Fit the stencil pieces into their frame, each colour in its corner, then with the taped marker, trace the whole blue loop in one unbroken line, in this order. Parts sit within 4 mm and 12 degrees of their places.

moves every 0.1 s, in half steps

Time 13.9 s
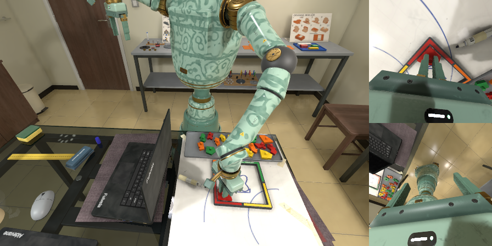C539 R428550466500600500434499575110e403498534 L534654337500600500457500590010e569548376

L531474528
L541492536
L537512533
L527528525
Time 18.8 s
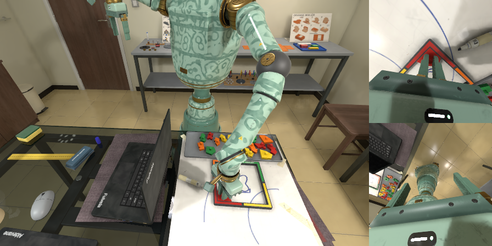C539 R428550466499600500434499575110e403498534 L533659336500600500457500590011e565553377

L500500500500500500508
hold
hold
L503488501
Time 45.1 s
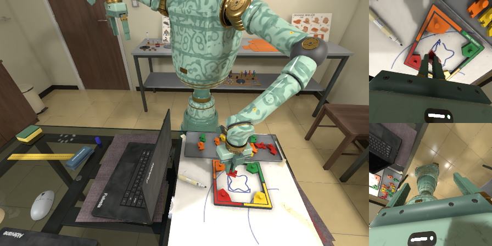C539 R428550466499600500434499575110e403498535 L541644350500600501595500531010e590545383

L515520392497440499500
L513538410497452499500
L508546448497474499500
L505540481497492499500
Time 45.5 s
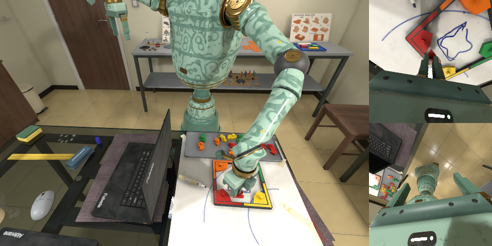C539 R428550466499600500434499575110e403498535 L544651334499600500582500558010e580553381

L502528499
L500514504
hold
hold
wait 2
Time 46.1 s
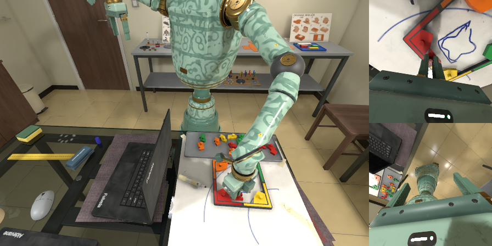C539 R428550466499600500434499575110e403498534 L544654334500600500582500557010e578556381

L500500500
hold
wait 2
L500500500
L499502498
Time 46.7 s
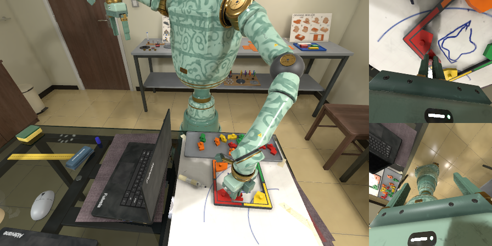C539 R428550466499600500434499575110e403498534 L544655334500600500582500557010e577556381

L499506498
L500510500
L497510499
L498508497500498500500
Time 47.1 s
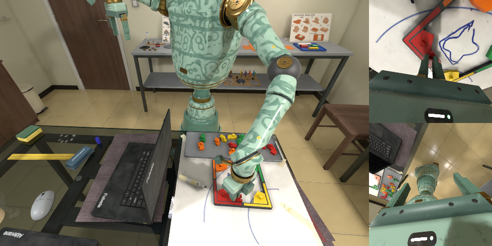C539 R428550466499600500434499575110e403498534 L543657333500600500582500557010e576557381

L499506498
L500506500
L500504500
L500504500
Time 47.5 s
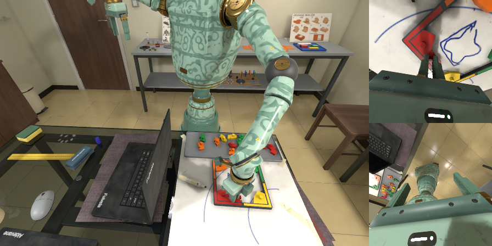C539 R428550466499600500434499575110e403498534 L543658333500600500582500558010e574559381

hold
hold
L500500500500500500510
L500500500500500500508
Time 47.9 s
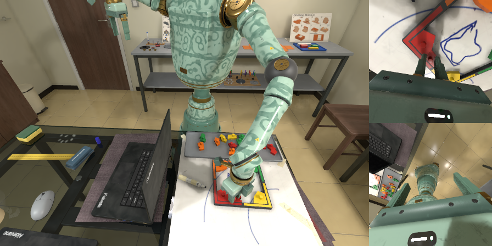C539 R428550466499600500434499575110e403498534 L543658333500600500582500558020e574559381

hold
hold
L501496502
L501480502
L503462505500500500505
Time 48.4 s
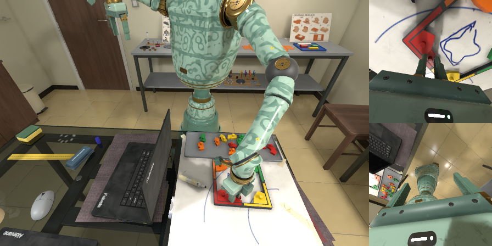C539 R428550466499600500434499575110e403498534 L543657333500600500582500558018e575558381

L505444527500502500500
L509436560500504500500
L515456592500506500500
L519484615503506501500
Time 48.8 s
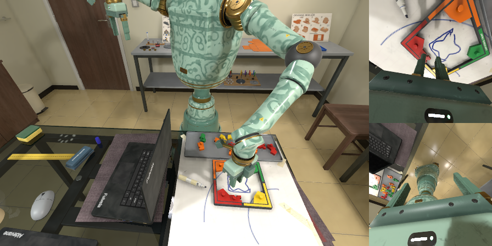C539 R428550466500600500434499575110e403498534 L545645344500600499583500555023e589546382

L520500624503508501500
L520502624502508499500
L520502627502508499500
L520500627503508501500
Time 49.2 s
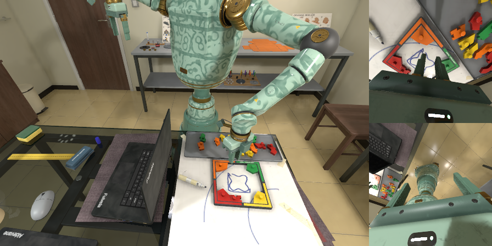C539 R428550466500600500434499575110e403498534 L549645371500600499586500551023e598539386

L520502624503508501500
L520502624502508499500
L520502624500508500500
L522502623500508500500
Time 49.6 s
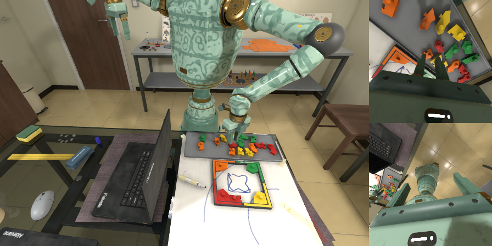C539 R428550466500600500434499575110e403498534 L553645397500600499589500545023e601538388

L519504618502506499500
L516510605502506499500
L510520574
L506524536
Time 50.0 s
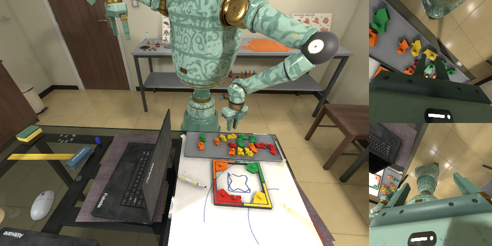C539 R428550466499600500434499575110e403498534 L556647419500600500591500542023e601544389

L503518512
L502510503
hold
hold
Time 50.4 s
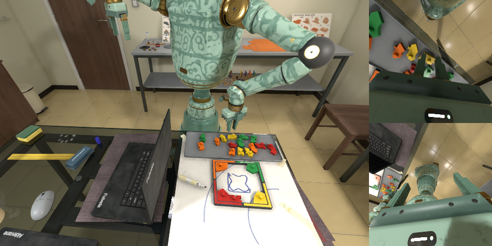C539 R428550466499600500434499575110e403498534 L556650420500600500591500542023e600547389

hold
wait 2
L506508487
L512518474
L511522477
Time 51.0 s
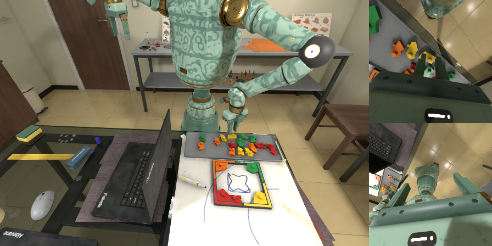C539 R428550466499600500434499575110e403498534 L558652418501600500591499542023e600546389

L508524486
L504518495
L500512500500500500483
L500506500
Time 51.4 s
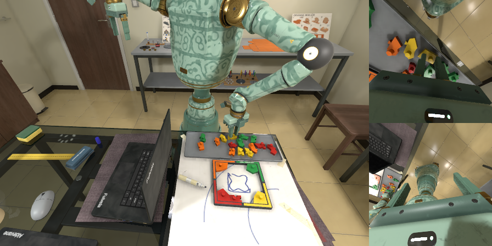C539 R428550466499600500434499575110e403498534 L558656416500600500591499542011e600548389

hold
hold
L500498500
L500482500
L500460496500496500500
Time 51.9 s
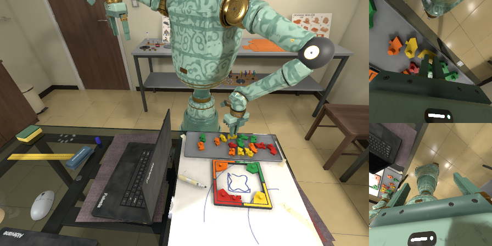C539 R428550466499600500434499575110e403498534 L558654416501600500591499542010e600547389

L498442471500474500500
L498436443500446500500
L497458419501424502500
L496484406499412503500
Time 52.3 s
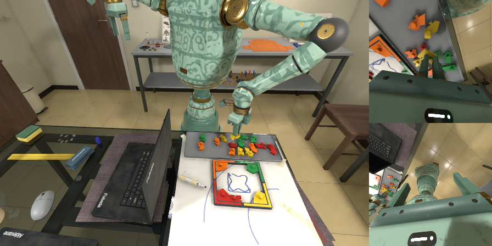C539 R428550466499600500434499575110e403498534 L558644402500600500565500576010e604535389

L493498405498408501500
L494498410500408500500
L495498416500408500500
L496498418498406501500
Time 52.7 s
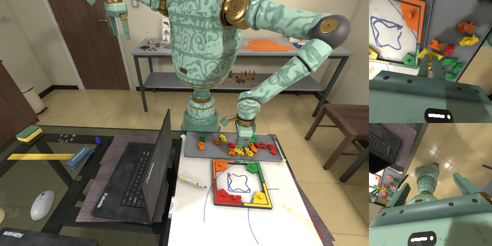C539 R428550466499600500434499575110e403498534 L557644383500600500501500600010e603533389

L494498419498408501500
L496498420500408500500
L495498423500408500500
L496498420498408501500
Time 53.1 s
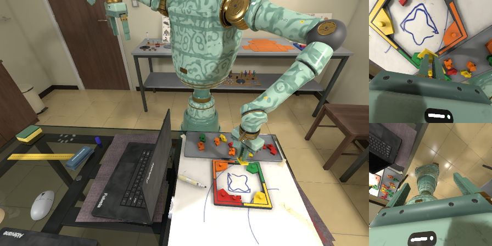C539 R428550466499600500434499575110e403498535 L556644366500600500437500577010e601536387

L497498419498408501500
L495498416500406500500e475518487
L495500412500408500500
L493500405498410501500
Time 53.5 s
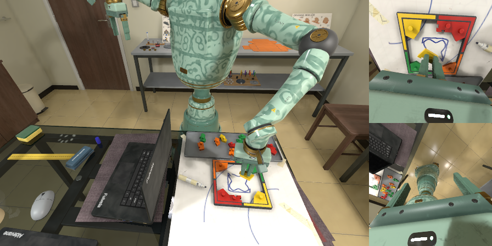C539 R428550466499600500434499575110e403498535 L555644347500600501402500518010e596540385

L495520409498414501500
L496538418498422501500
L497546450499452498500
L500542481
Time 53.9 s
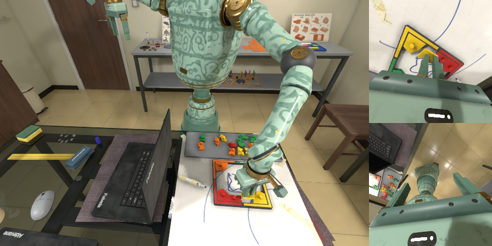C539 R428550466499600500434499575110e403498535 L554652333500600501404500472010e584551382

L502526499497500499500
L501514502
hold
hold
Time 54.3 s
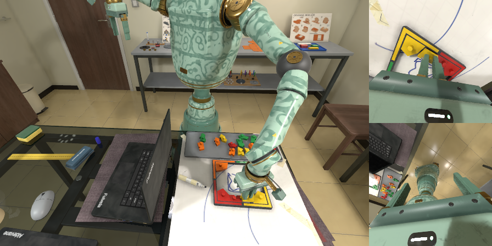C539 R428550466499600500434499575110e403498535 L554654333500600500404500473010e582554382

hold
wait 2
L503500501
L502502499500498500500
hold
